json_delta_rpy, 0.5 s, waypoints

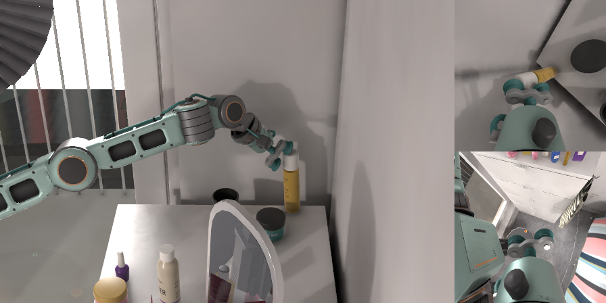R 376 -78 239, 9 56 -82, 99 -17 -1, 40. L 456 922 148, 34 59 -74, -36 -64 -68, 40. Camera 1395 -118 1091, -61 57 -55, 69 73 -1

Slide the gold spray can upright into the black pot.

{"right": {"position": {"x": 0.4, "y": 0.4, "z": 0.0}}, "left": {"position": {"x": -16.5, "y": -30.0, "z": -2.8}, "rotation": {"roll": -10.5, "pitch": 6.0, "yaw": -0.5}}}
